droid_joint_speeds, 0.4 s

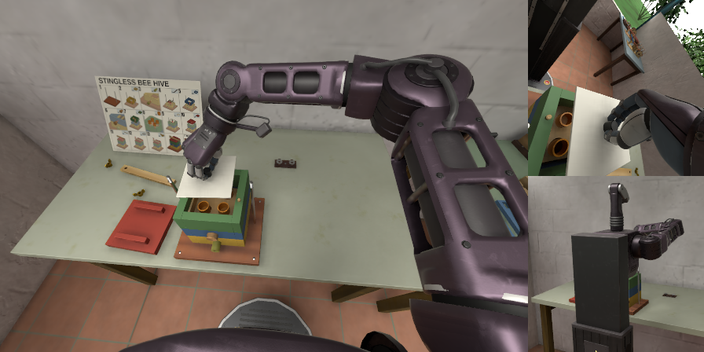R joints 101 6 -101 85 136 -58 -86, 400 160 287, 14 21 -97, -82 57 0, 12, tips 12 26 104, 20 51 105, 6 50 106, -8 34 51, -18 33 46. Torso joints 753. Base. Camera 126 6 646, 60 5 -80, 8 -100 0

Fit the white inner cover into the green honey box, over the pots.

[-0.18, -0.02, -0.13, 0.01, -0.13, 0.20, -0.04, 1.00, 0.000, 0.000, 0.000, 0.000, 0.000, 0.000, 0.000, 0.000, 0.000, 0.000, 0.000, 0.000, 0.000, 0.000, 0.000, 0.002, 0.000, 0.000, 0.000]
